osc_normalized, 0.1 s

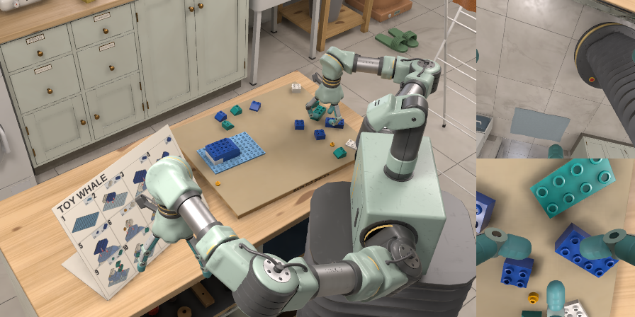R 149 -616 937, 1 0 -100, -100 -6 -1, 47, tips 0 -32 133, 27 16 133, -27 16 133. L 507 219 1199, 0 0 -100, 0 -100 0, 142, tips 0 82 147, 71 -41 147, -71 -41 147. Base. Camera 300 1015 2253, 7 -73 -68, -99 -10 1

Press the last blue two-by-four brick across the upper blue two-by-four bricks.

[-0.007, -0.002, -0.006, 0.000, 0.000, 0.000, 0.33, 0.000, 0.000, 0.000, 0.000, 0.000, 0.000, 0.000, 0.000, 0.000, 0.000, 0.000, 0.000, 0.000, 0.000, 0.000, -1.00, 0.000, 0.000, 0.000, 0.000, 0.000, 0.000, 0.000, 0.000, 0.000, 0.000, 0.000, 0.000]
